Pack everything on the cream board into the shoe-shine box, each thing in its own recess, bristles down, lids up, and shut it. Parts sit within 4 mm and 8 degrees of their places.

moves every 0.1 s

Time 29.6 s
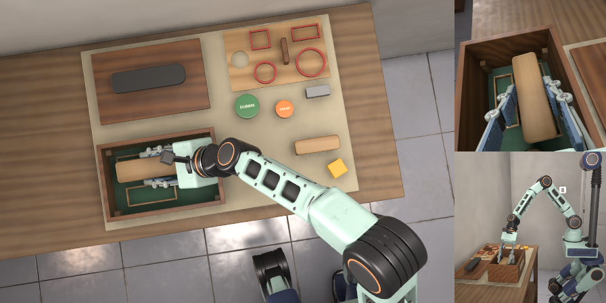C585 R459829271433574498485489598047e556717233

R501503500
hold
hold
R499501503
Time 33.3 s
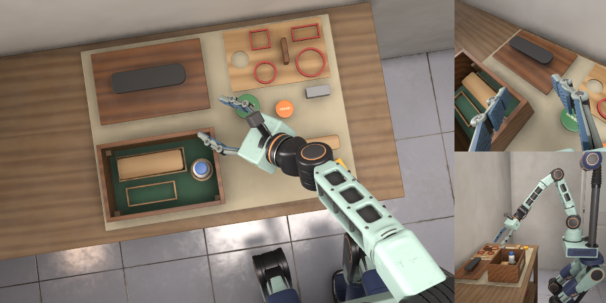C585 R497811297437566541553497585076e572704214

R533512520500517503500
R533516519500517503500
R530523518501514503500
R526531516501512502500
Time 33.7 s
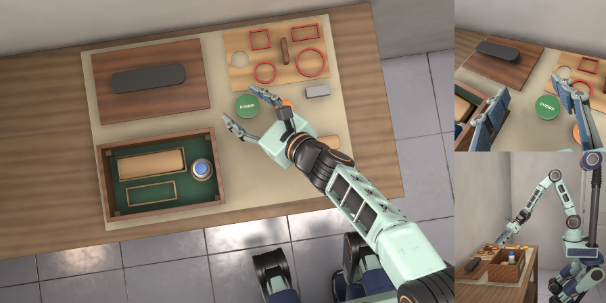C585 R511820305445563554571501571076e572706217

R516536510
R506534503500503500500
R501525500
R500516499
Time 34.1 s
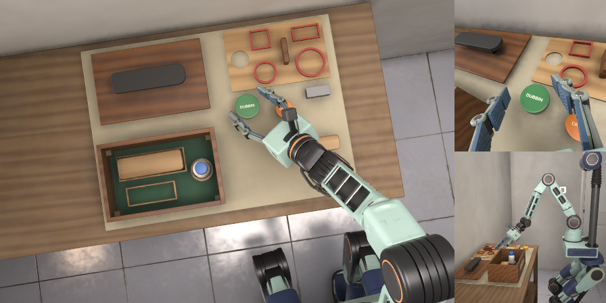C585 R514833307447563557574501567076e568712228

R500507500
hold
hold
R500500500
R500501500
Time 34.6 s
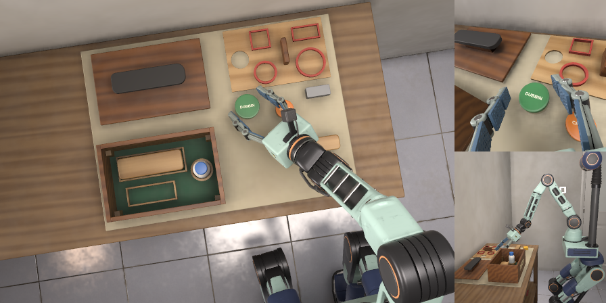C585 R513834307447563557574501567076e567713229

R500505500
R500509501
R500511501
R500512500
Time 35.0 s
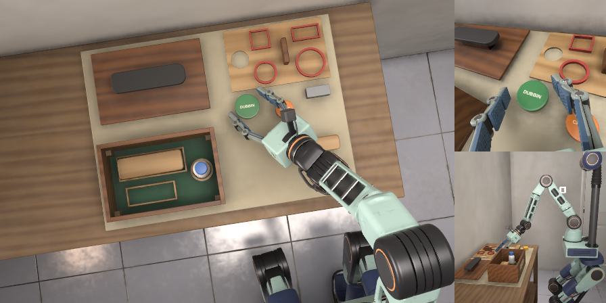C585 R514838307447563557574501567076e566715232

R499509500
R499505500
R500502500
hold
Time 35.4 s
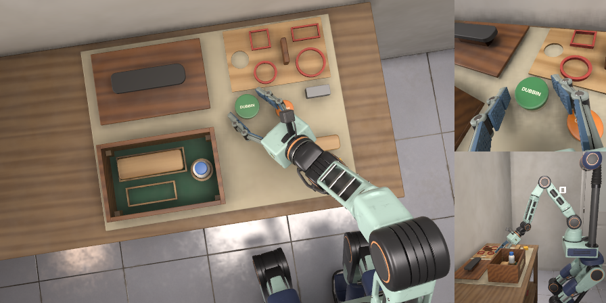C585 R513841307447563557574501567076e565716234

hold
R500500500501500500460
R500500500501500500460
R500501499500500500460
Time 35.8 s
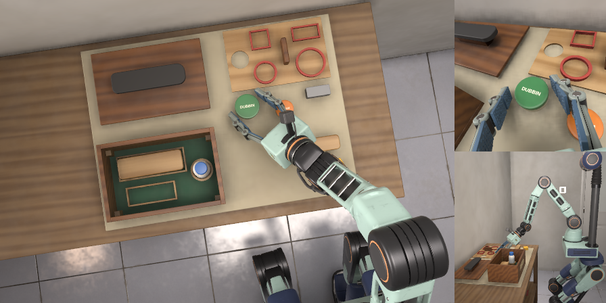C585 R513841307447563557574500567066e564717234

R501501500500500500460
R500501500500500500490
R500501500499500500490
R500501500499500500490
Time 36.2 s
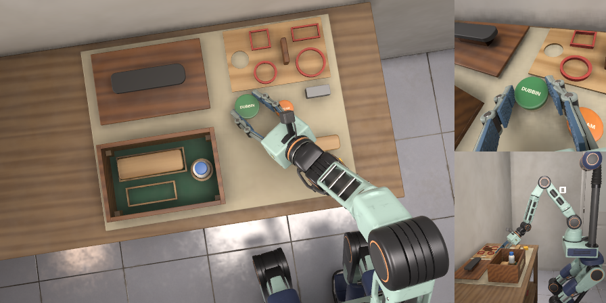C585 R513841307447563557574501568056e565717235

hold
hold
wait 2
R501495500
R502488501
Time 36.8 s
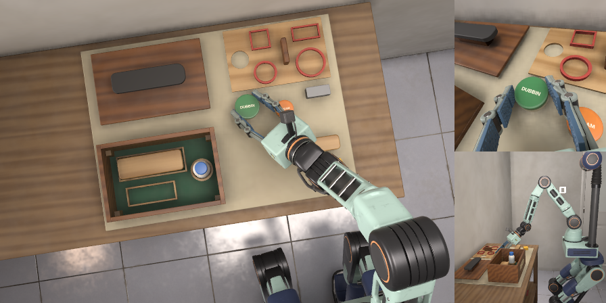C585 R514840307447563557574501567056e565716234

R510479508
R520475515
R531474523
R537477527
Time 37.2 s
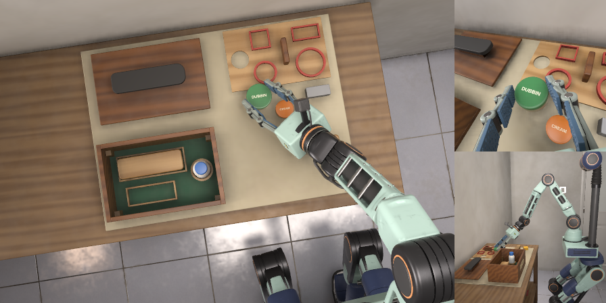C585 R522830313447563557574501567056e573712229

R542481530e532500499
R543485531
R543495531
R540505528501500500500
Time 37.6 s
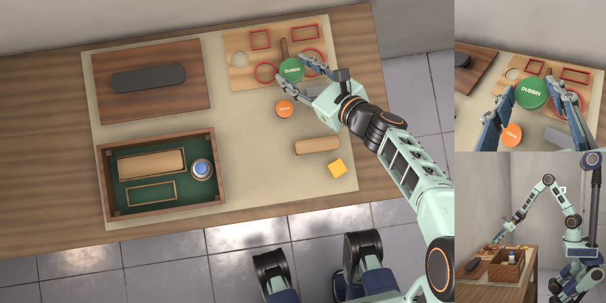C585 R540824326447563557574501568056e585713230

R532516523
R522525516
R511524508
R504516502
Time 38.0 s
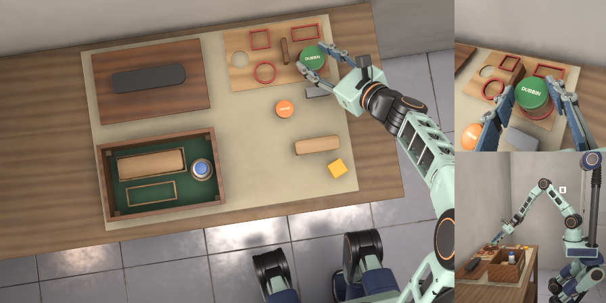C585 R551833334447563557574500568056e591721239

R501507500
R500502500
hold
hold
R500501500
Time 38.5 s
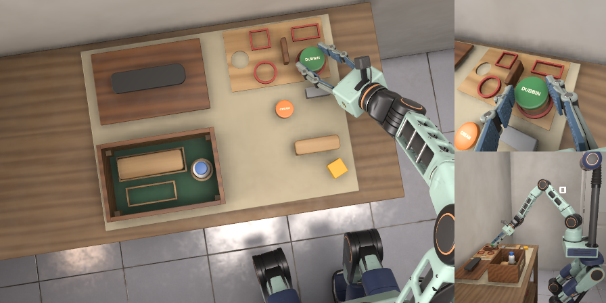C585 R551835334447563558574500567056e591722240

R500503500
R500505500
R500505500
R500506500
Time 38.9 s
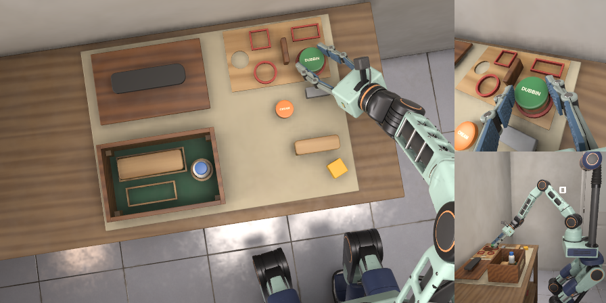C585 R551837334447563557574500567056e591723241

R500506500
R500505500
R500504500
hold
